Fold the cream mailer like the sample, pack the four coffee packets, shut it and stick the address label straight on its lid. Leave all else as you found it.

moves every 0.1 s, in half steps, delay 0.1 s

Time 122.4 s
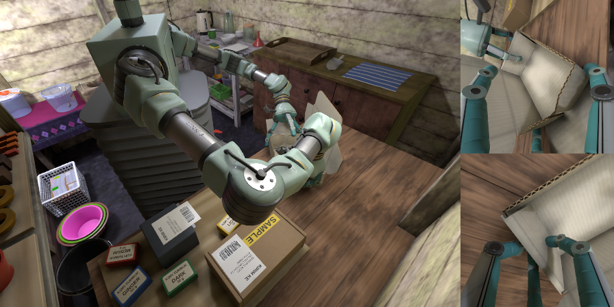C544 R551645366500599513584493554017t500483644i519512645m491497639e503577307 L548639413504553415412542522142t500587644i564463649m423454642e497599514

R498498501508502500500 Lt500492503i499501500m511510506
R498498501519502501500 Lt500494502i503499499m509509505
R499498498528502502500i472482481m515501492 Lt500495502i505497498m507508504
R499496496532502501500 Lt500497502i507496498m505507504
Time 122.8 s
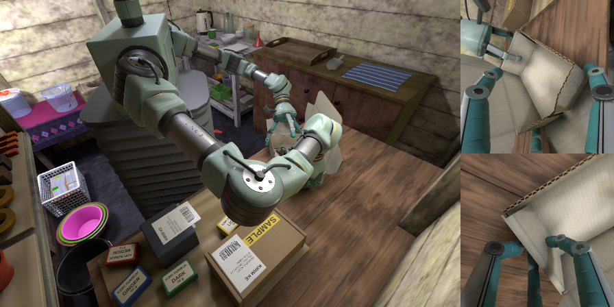C544 R551645366499598518584491554016t500483644i519512645m491497639e501578305 L548639414504553415412542522142t500587644i562464649m423453642e497599514

R499496496534500500500m515499492 Lt500497501i506496497m504507503
R499494498535502500500 Lt500497501i505497498m504506503
R499494498537502499500 Lt500497501i504498498m505504503
R499494498538502501500 Lm505504503
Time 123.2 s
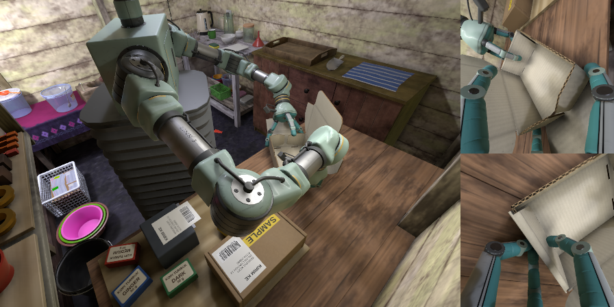C544 R551645365498594535584483552015t500485642i520513646m494496637e496579302 L548639413504553415412542522142t500588644i569460647m421454642e497599514

R499494496538502501500 Lt500497501i502499499m504504502
R499494498535502500500 Li502499499m504504502
R499494498527502500500 Lm504504503
Lt500495503i497502502m508507505
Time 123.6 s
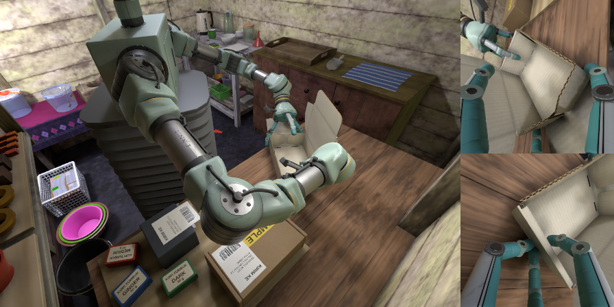C544 R551645365497586551584474548014t500486642i522514648m495497637e492581300 L548639413505553415412542522142t500587643i572459646m421453641e497599514

Lt500492504i491505504m513510507
Lt500491503i489506504m515512507
Lt500492503m513512507
Li497502501m511512506
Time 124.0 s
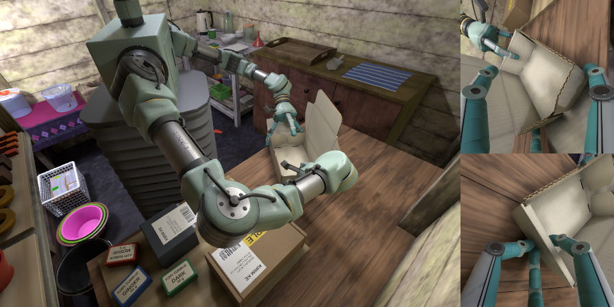C544 R551645365497584555584473547014t500486642i522514648m495497637e492581299 L549639414505553415412543522142t500586644i563463649m423452642e497599514

R497494505500502500500t500511494i470481479m508499495 Lm510512506
R498494507493502498500t500503499i480487488m499504502 Lt500495502i503498499m508511505
R498494509485502498500t500493503i493494496m487511508 Lt500496501i505497498m506510504
R498494509480502497500t500489505i500498499m482513510 Lt500497501i506496498m505508504
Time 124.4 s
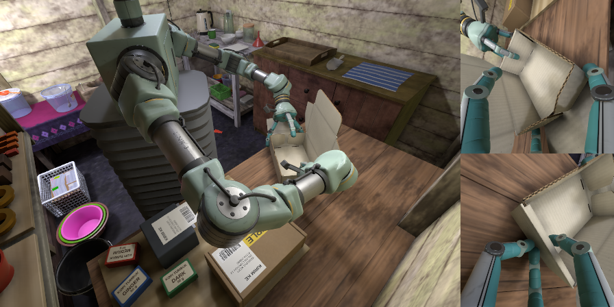C544 R551645365497585553584474547015t500486642i522514648m494498637e493581300 L548639414505553416412542522142t500587644i563464649m423453642e497599514

R498496509477502499500t500488505m482514509 Lt500497501i506497498m505506504
R496498507477502499500t500491503m487513505 Li505497498m504505503
R495500506471502500500t500494502i498500499m492510503 Lt500497501i504498498m504504502
R495500506465500500500m500503500 Lm503504502
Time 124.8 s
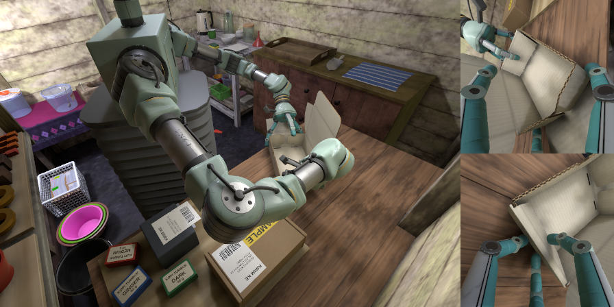C544 R551645366498591542584479549039t500473647i524513647m475513647e495579301 L548639413505553415412542522142t500588643i570460647m422454642e497599514

R498500507458500498500t500501500i497499499m504498499 Li502499499
R498500509453500497500t500505498i496498498m506496497
R498500507458500498500t500509497i492495497m509494496 Lt500495503i498501501m505505503
R499498504470500498500t500502499i499499500m501499500 Lt500493503i495503502m508507504
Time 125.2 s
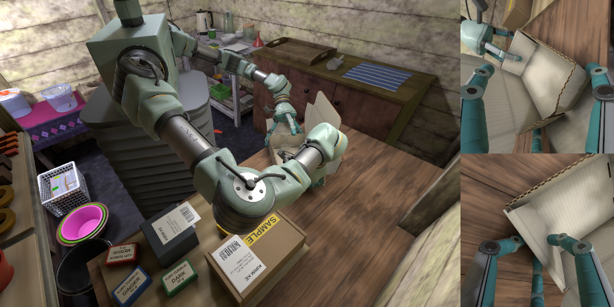C544 R551645366499598522584489553035t500474647i522513646m478513646e502578306 L548639413505553415412542522142t500588643i572459646m422454642e497599514

Lt500491504i493504503m510508505
Rt500498501 Li493504503
Ri501501501m504499501 Lt500490504i493504502m511510506
Lm511511506
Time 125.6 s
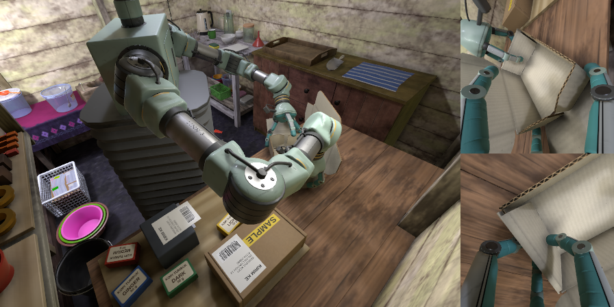C544 R551645366500599512584494554034t500475646i523513646m478512647e504577308 L548639413504553415412542522142t500587644i565463649m423454642e497599514

Rm505498500 Lt500491503i498501501m510511506
Rm506497499 Lt500493503i503499500m508509505
Rm507497499 Lt500495502i505497499m506508504
R497498503m507497499 Lt500496502i506497498m504507503
Rm507497499 Lt500496501i506497497m503506502
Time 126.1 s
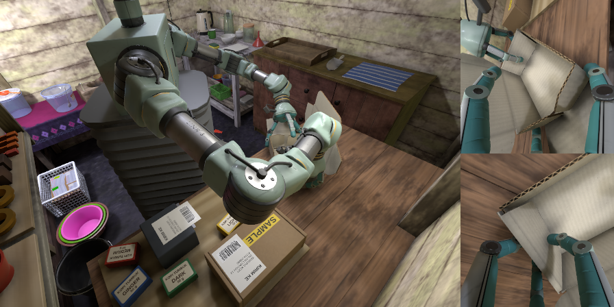C544 R551645366500599512584494554033t500475647i524514647m482509648e504577308 L548639413504553415412542522142t500588644i565463649m423454642e497599514

Rm508497499 Lt500497501i505497497m503505502
Rm508497499 Lm503504502
Rm509497498 Li503498499
Rm510497498 Lm503503502
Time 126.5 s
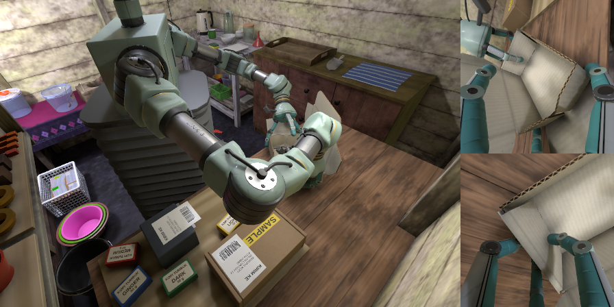C544 R551645366500599512584494554031t500475647i524514647m484507649e504577308 L548639413504553415412542522142t500589643i570460646m422454642e497599514

Rm510497498 Lt500497502
Rm510497498 Lt500494503i498501501m505504503
Rm511497497 Lt500491504i493504503m509507505
Rt500509497i487493495m517493491 Lt500488504i489506504m512510506
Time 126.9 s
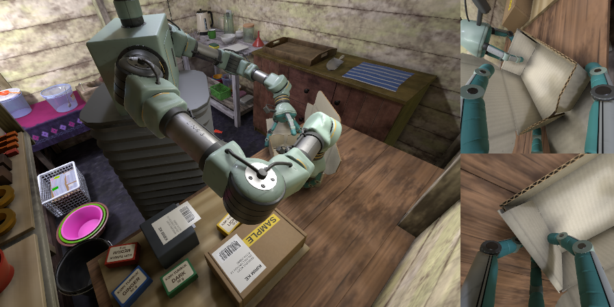C544 R551645366500599512584494554029t500475647i525513647m486505650e504577308 L548639413504553415412542522142t500588644i570460647m422454642e497599514

Rt500519492i475487487m528487481 Li490506503m513510506
Rt500525487i466482479m536483470
Rt500519490m533488474 Lm510511505
Ri467482479m529495480 Lt501490504i500500501m509511505
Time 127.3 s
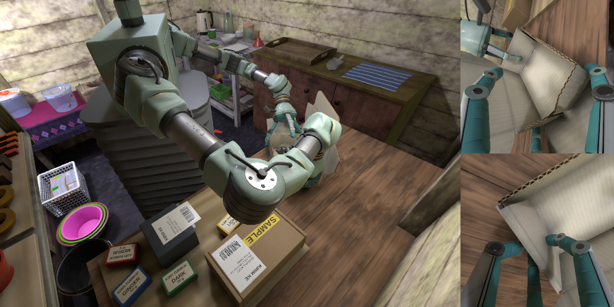C544 R551646366499599512584494554015t500485643i521511646m494494644e504577308 L548639414504553415412542522142t500587643i561465650m424454643e497599514

Rt500517491 Lt501492503i504498499m506509504
Ri468481479m529496481 Lt501494503i506496498m504508503
Ri469481479m529497480 Lt501495502i507496497m502506502
Lt501495502i506496497m502505502
Lt501495502i505497498m502503502
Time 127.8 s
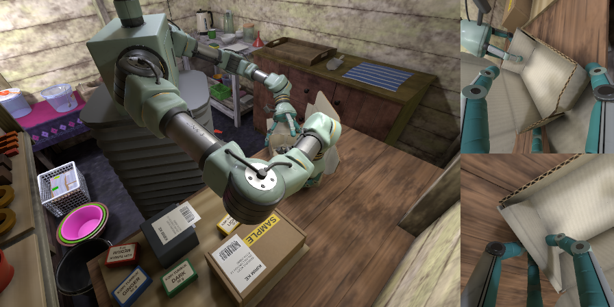C544 R551646366499599512584494554015t500485643i521511646m494495644e504577308 L548639414504553415412542522142t500589643i567461647m422455642e497599514

R499496502506502500500m529498481 Lt500496502i504498499
R498496501515502500500 Li503498499
R498496499525502501500i469480478m530499481 Lm503502502
R499494496532500501500i468479477m530500481
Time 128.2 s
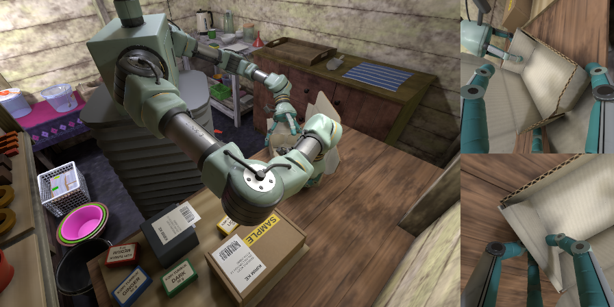C544 R551646366499598518584491553015t500485643i521511646m494495644e502578306 L548639414504553415412542522142t500589643i572459646m421455642e497599514

R499494496535500500500 Lt500495502i499500500m504503502
R499494496535500500500i468478476m530501482 Lt500493503i496502502m507506504
R499494496535500500500m530502482 Lt500491504i491505504m512509506
R499494496538500501500i469478476m529492477 Lt500491504i491505503
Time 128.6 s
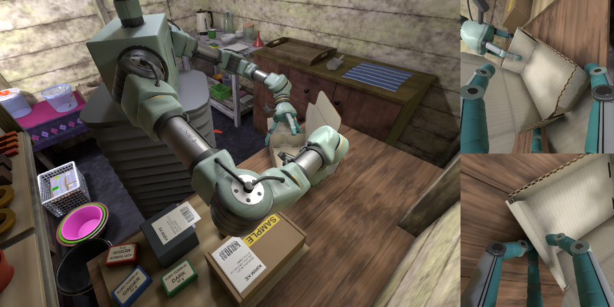C544 R551645365498594535584483551015t500486643i522511647m494494644e497579302 L548639413504553415412542522142t500587644i568460648m422454642e497599514

R497494497538500501500 Lt500490504i492505502m513510506
R498494499538500501500m529493478 Lm511511506
R498492499534500500500i467484478 Lt500492503i500501500m509511505
Lt500494502i504498499m505509504
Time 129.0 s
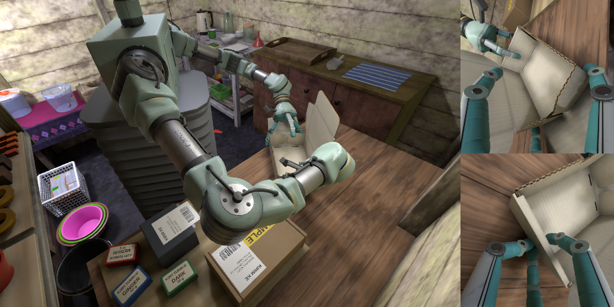C544 R551645365497586551584475548017t500485643i523510647m494493643e493581300 L548639414505553416412542522142t500584645i561465649m424454643e497599514

Lt500498501i507496498m504506503
R499494504508502500500 Li507496497m504504502
Ri468481478 Lt500502500i508495497m504502503
Lt500502500i507496498
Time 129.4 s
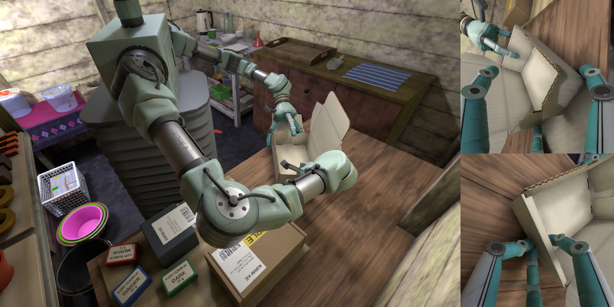C544 R551645365497583555584472546016t500486643i521512647m493493643e492581299 L549639414505553415412543522142t500583646i569461647m423456643e497599514

Lt500502499m505503503
Li502499499m506504503
Lm507505504
Lm507505504
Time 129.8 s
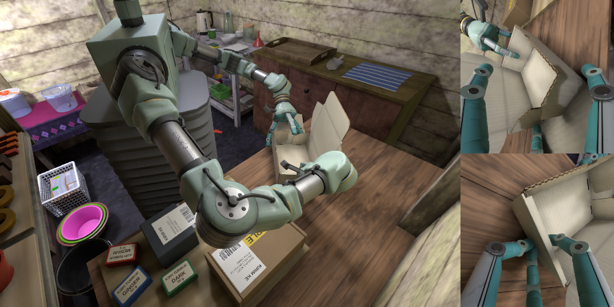C544 R551645365497583555584472546016t500486643i521512648m493493643e492581299 L549639414505553415412543521142t500584645i573458646m424455644e497599514

Lm508505504
Lm508506504
hold
Lm508506503
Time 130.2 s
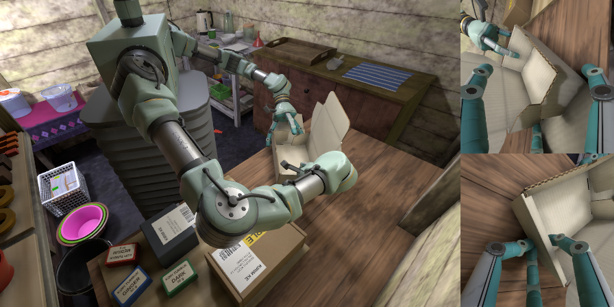C544 R551645365497583555584472546016t500486643i521512648m493493643e492581299 L549639414506553416412543521142t500585645i573458645m425456645e497599514

hold
Lm508506503
hold
R497496505498502501500t500511494i478487487m519494487 L494500500t500503498i503498498m503503501
R494496508487504500500t500503499i494497498m505499498 L495498504m502502501
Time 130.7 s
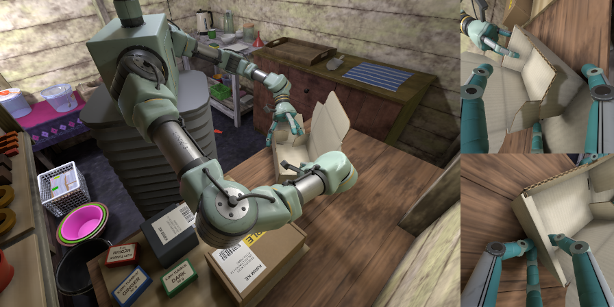C544 R551645365497583555584472546016t500486643i521512648m493493643e492581299 L549639414506553416412543521142t500585645i573458645m428458645e497599514

R491498511475508499500t500499500i501501500m499500500 L493496506t500504498i503498498m500501500
R487498512466510500500t500498500i502501500m498501500 L497494509t500504497i504498497m498499498
R485498513461512501500t500497500i503502500m497502500 L497492511t500502499i501499499m499499499
R486498510459512502500t500496500i503501499m495505500 L498492513t500506496i505497496m492495495
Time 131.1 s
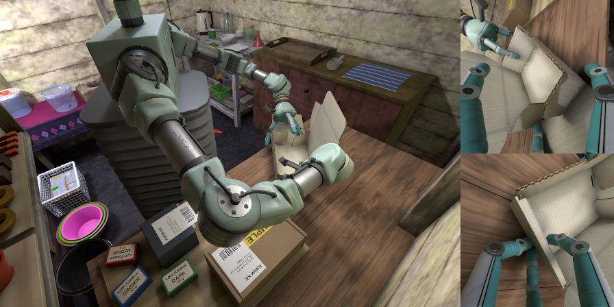C544 R550645366499589545586478546022t500482644i524514648m491493644e494579300 L548639414505553415412542522142t500589642i577456642m427459644e496599515

R488498510458510500500t500494501m490510501 L501490516500502500500t500501500i501500499m496497498
R490504509454508501500t500490502i502501498m486516502 L506480521500508500500t500505497i505497496m493495495
R493508511452504500500t500488502i502501498m488515502 L512466528500514500500t500503498
R495512512449502503500i503501499m491512502 L516454533500516500500i503498498
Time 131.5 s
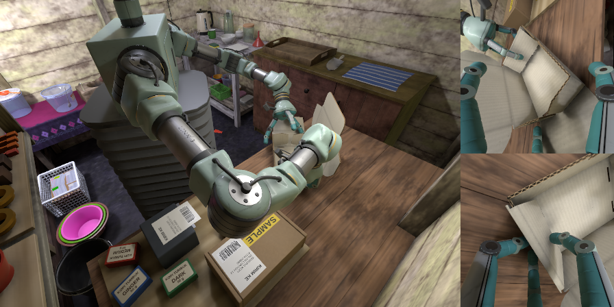C544 R548646367501597523589489545036t500474645i528516647m481505645e500578304 L549637417503553415412542523142t500594640i581454640m420454640e497598516

R500514513452502502500t500498501i502501499 L515444535500516500500
R501508510465500502500 L510442535
R499504504m499502500 L506438536
L500436535
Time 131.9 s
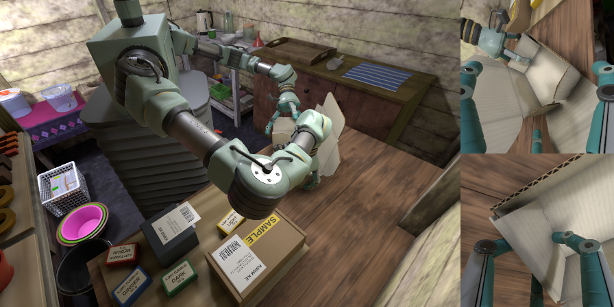C544 R549648368500600500589500546047t500470647i531518646m474514647e507577312 L551629422496553415414542530142t500595638i583452638m418453638e499592518

Ri499499500 L499440532
Ri499499501 L496458522
Ri498499501 L498476513
hold
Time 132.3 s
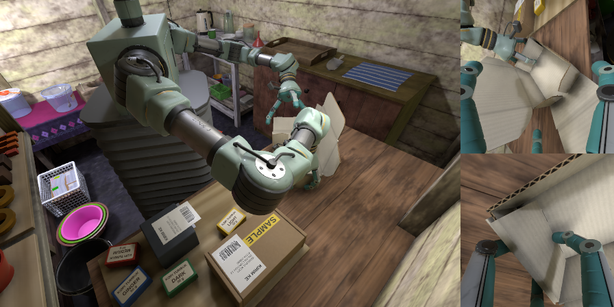C544 R548648367500600498589501546048t500470647i531518646m474515646e508577312 L551621427496553415415542530142t500595638i583452638m418453638e499588521

Ri498498500
hold
hold
Ri498499500
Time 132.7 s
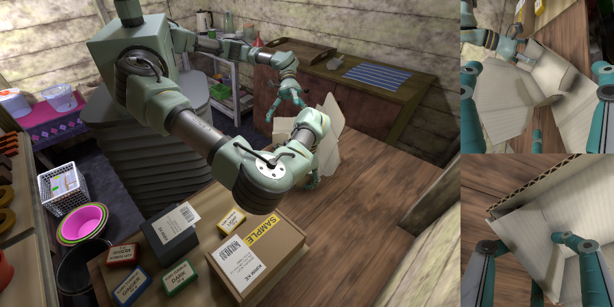C544 R549648367500600498589501546047t500470647i530517647m474515646e508577312 L551621427496553415415542530142t500595638i583452638m418453638e499588522

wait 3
R496500499504502499500t500505500i499499500m504498500
R496500499506504498500i500499500
R495502497510504499500t500505500i501500500m504498500
R495502497510504499500t500505500i501500500m505498500
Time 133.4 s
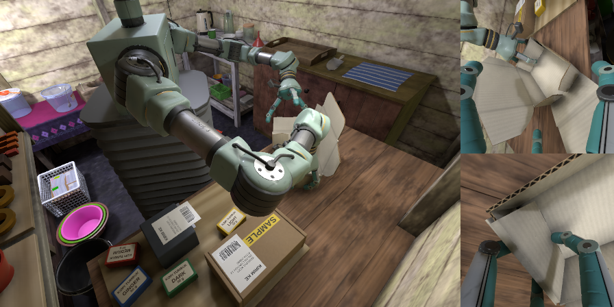C544 R548648367500600501590499544042t500474647i530517647m476513647e507577311 L551621427496553415414542530142t500595638i583452638m418453638e499588522

R495502497512504499500t500501500i499500500m505498500
R496500499512504499500t500499500i499500500m505498500
R496500499512504499500m505497500
R496498499514502498500m505497500
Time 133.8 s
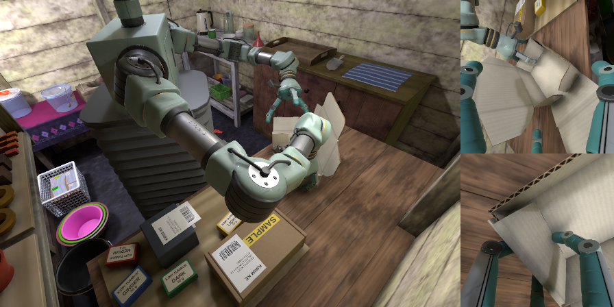C544 R548649367501600507590496542040t500475647i531518647m480511647e504578308 L551621427496553415414542530142t500595638i583452638m418453638e499588522

R498498499516502497500i500499500m506497499
R498496499516500497500m507497499
R498496499516500499500m507497499
R498496499516500499500i499500500m507498499
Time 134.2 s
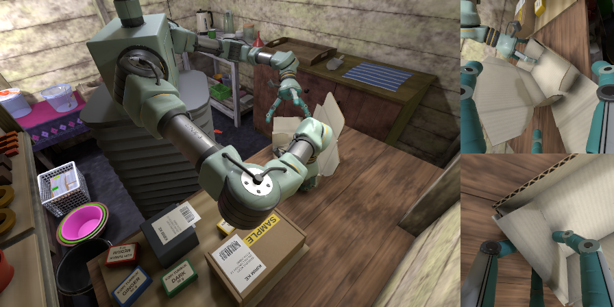C544 R548649367502599516591492541037t500475647i533518647m484508648e501579305 L551621427496553415414542530142t500595638i583452638m418453638e499588522

R498496499518500499500m507497499
R498496499518500497500m507498499
R498494499518500497500m507498499
R498496499516500497500i498500499m507497499
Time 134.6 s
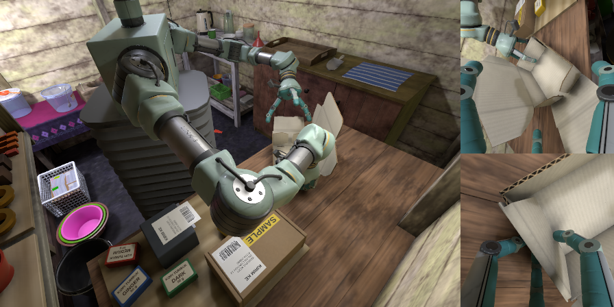C544 R548649367502597525591487540035t500475647i534518647m488505648e497579303 L551621427496553415414542530142t500595638i583452638m418453638e499588522

R498496499516500497500m507497499
R499496498516500497500m508497499
R498496499512500499500t500509497i486493496m514494492
R498496501t500519492i473486490m524489482
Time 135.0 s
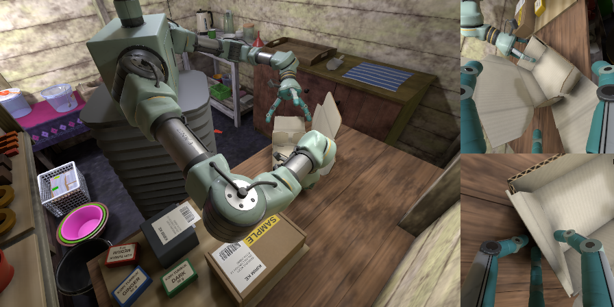C544 R548649366503594533590483539030t500476646i533518647m493501647e494579300 L551621427496553415414542530142t500595638i583452638m418453638e499588522

Rt500525487i465481483m530486473
Rt500517490i470484484m524490478
Rt500512494i476487489m521494485
Rt500504498i486492495m514499492
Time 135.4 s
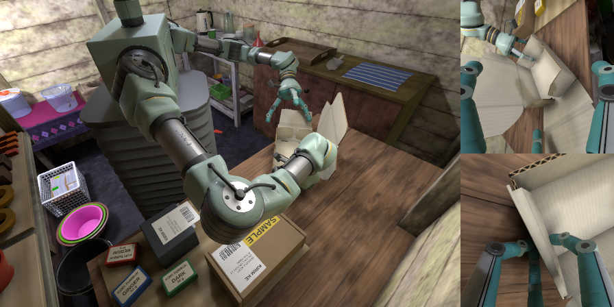C544 R548649366503594534590483539016t500486643i524515644m497495643e494580300 L551621427496553415414542530142t500595638i583452638m418453638e499588522

Rt500498501i496497500m506504499
Rt500494502i501500501m501507501
hold
Ri499498499m501506501
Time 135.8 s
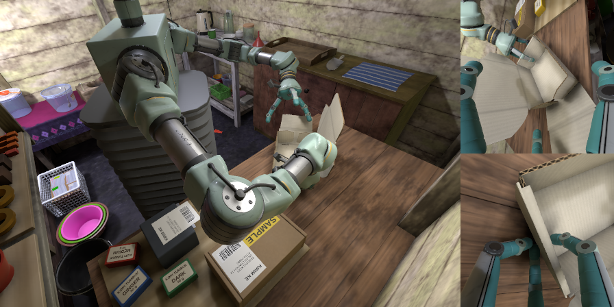C544 R548649366503594534591483539021t500481645i527518646m497498644e494580300 L551621427496553415414542530142t500595638i583452638m418453638e499588521

Rt500507497i488491495m511499494
Rt500517492i476484488m521492485
Rt500521489i470481483m526489478
Rt500515492i472483485m524492481
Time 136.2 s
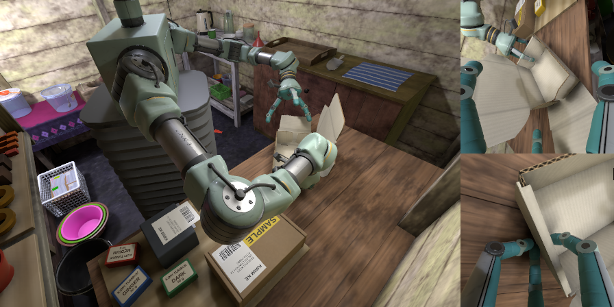C544 R548649366503594534590483539016t500486643i526515645m497496643e494580300 L551621427496553415414542530142t500595638i583452638m418453638e499588522

Rt500509495i480488491m518497488
Rt500502498i489494496m511501494
Rt500495501i498498500m504506500
Rt500494502i501500501m501508502
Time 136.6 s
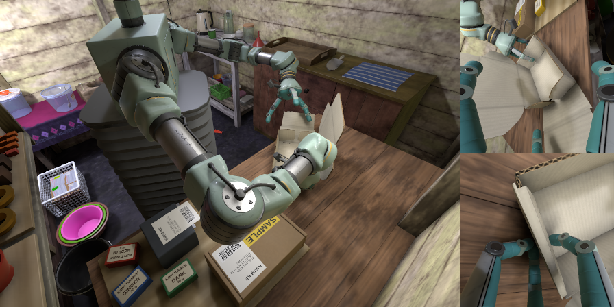C544 R548649366503594534590483539018t500483643i525515646m496496643e494580300 L551621427496553415414542530142t500595638i583452638m418453638e499588522

Ri500499500
Rt500502499i493495497m506503498
Rt500513494i481487491m517495488
Rt500522488i470481482m526489477
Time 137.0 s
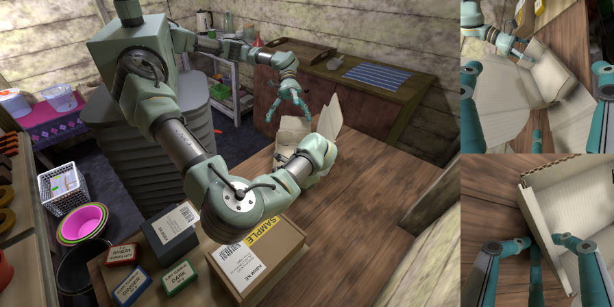C544 R548649366503594534591483539018t500484643i527516646m497497643e494580300 L551621427496553415414542530142t500595638i583452638m418453638e499588521

Rt500518490i470482483
Rt500510495i478487489m520495486
Rt500503498i487492495m513500492
Rt500497501i497497499m506505498
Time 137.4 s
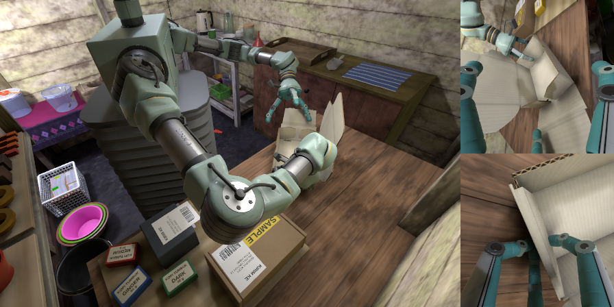C544 R548648366503594534590483539016t500485642i523514644m497496643e494579300 L551621427496553415414542530142t500595638i583452638m418453638e499588522

Rt500493503i502500501m501508502
Rt500494502
Rt500500499i494495498m505504499
Rt500513494i481487491m516496489
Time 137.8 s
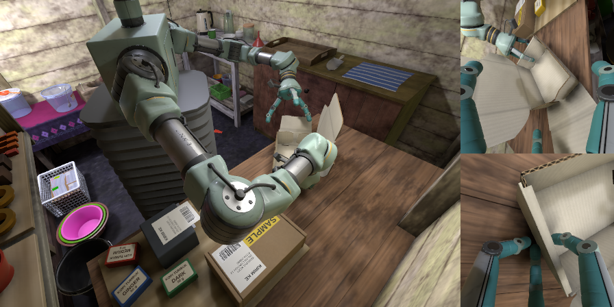C544 R548649366503594534591483539021t500479644i527517646m497498644e494579300 L551621427496553415414542530142t500595638i583452638m418453638e499588521

Rt500522489i470481483m525490478
Ri470482483
Rt500510495i478487489m519496486
Rt500503498i487492495m513500493
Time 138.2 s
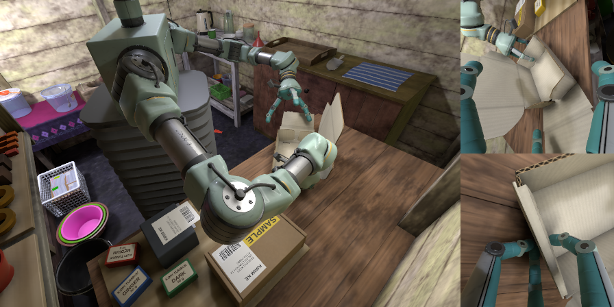C544 R548648366503594534590483539015t500486642i524514645m497496643e494579300 L551621427496553415415542530142t500595638i583452638m418453638e499588521

Rt500496501i496497499m505505499
Rt500492502i501500500m500508502
Ri500499500m500508502
Rt500501500i494495498m505504499
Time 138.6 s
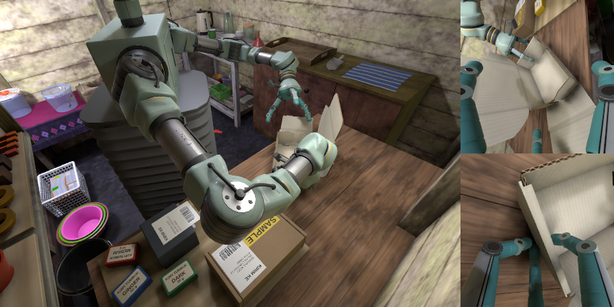C544 R548648366503594534590483539021t500479644i527517646m497498643e494579300 L551621427496553415414542530142t500595638i583452638m418453638e499588521

Rt500513495i481487492m516496490
Rt500522489i470481483m525490479
Rm525491479
Rt500510495i478487489m519496486
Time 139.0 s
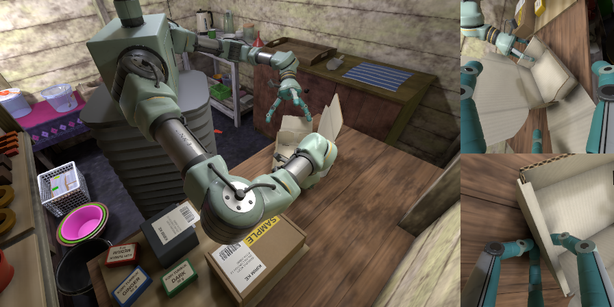C544 R548649366503594534590483539015t500486642i524514645m498496642e494580300 L551621427496553415414542530142t500595638i583452638m418453638e499588521

Rt500503498i487492495m513501493
Rt500497501i496497499m505506499
Rt500493502i501500500m500509502
Rt500494502i500499500
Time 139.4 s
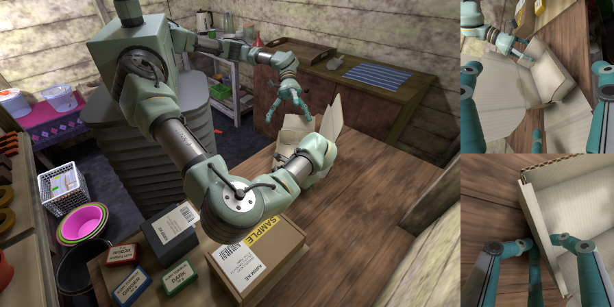C544 R548648366503594534590483539019t500482643i526516646m497497643e494579300 L551621427496553415414542530142t500595638i583452638m418453638e499588521

Rt500501500i494495498m505504499
Rt500513495i481487492m516496490
Rt500522489i470481483m525489479
Rm525491479
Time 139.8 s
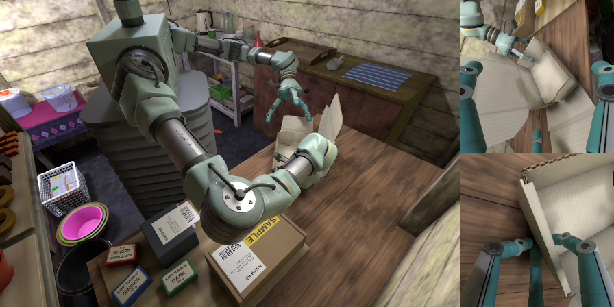C544 R548649366503594534591483539016t500486642i525515646m498496642e494580300 L551621427496553415414542530142t500595638i583452638m418453638e499588521

Rt500510495i478487489m519495487
Rt500503498i487492495m513500493
Rt500496501i496497499m505505499
Rt500493502i501500500m500508502
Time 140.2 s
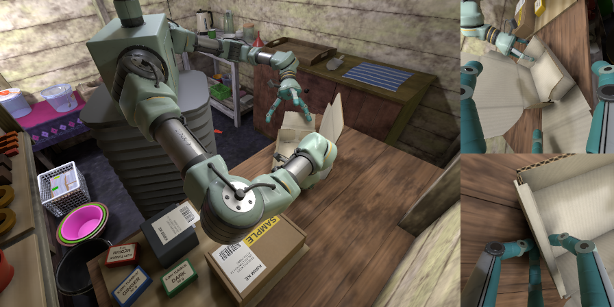C544 R548648366503594534590483539017t500484643i525515645m497496643e494579300 L551621427496553415415542530142t500595638i583452638m418453638e499588521

Rt500494502
Rt500501500i494496498m505504499
Rt500513495i481488492m516496490
Rt500522489i470482484m525490479
